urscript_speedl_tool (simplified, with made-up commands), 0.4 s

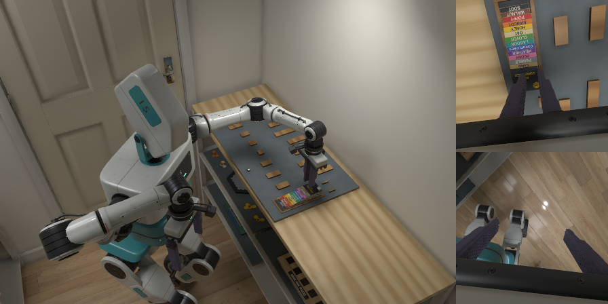R -156 1059 732, 0 100 0, -39 0 -92, 128. L 280 1232 1156, 1 100 0, -42 0 91, 23. Base. Camera 1308, -2 68 74, 100 3 0

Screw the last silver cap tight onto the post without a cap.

right: speedl(in_tool([0.000, 0.000, 0.000, 0.00, 0.00, 0.00]), a=5)
right: rq_move(0)
left: speedl(in_tool([0.082, 0.124, 0.000, 0.01, -0.01, -1.74]), a=5)
left: rq_move(210)
set_base([0.000, 0.000, 0.000])
